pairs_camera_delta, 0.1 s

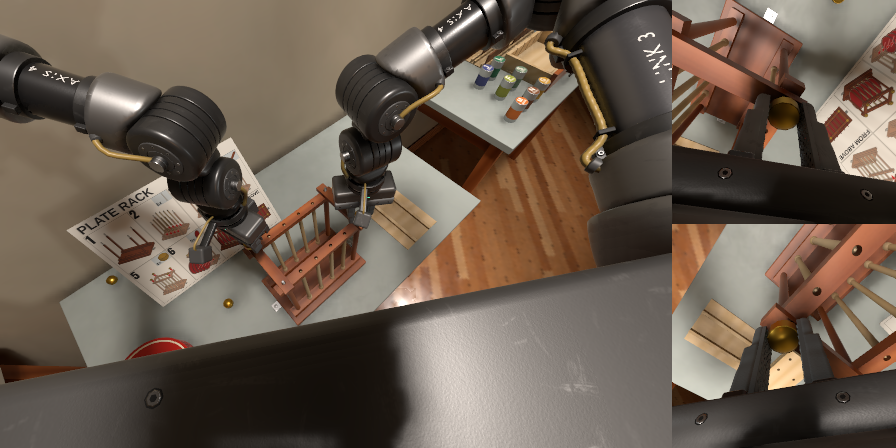R 50 -17 590, 0 48 88, -99 12 -6, 24. L -178 39 559, 0 48 88, -86 -44 24, 26. Base. Head -11 61. Camera 1575, 0 -48 -88

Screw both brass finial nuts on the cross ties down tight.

R: position x=+0 y=+1 z=+0 rotation rx=+0.0 ry=+2.6 rz=+4.8 grip=-24 | L: position x=+0 y=+0 z=+0 rotation rx=+0.0 ry=+2.7 rz=+5.1 grip=-26 | base forward=+0 left=+0 turn_left=+0.0
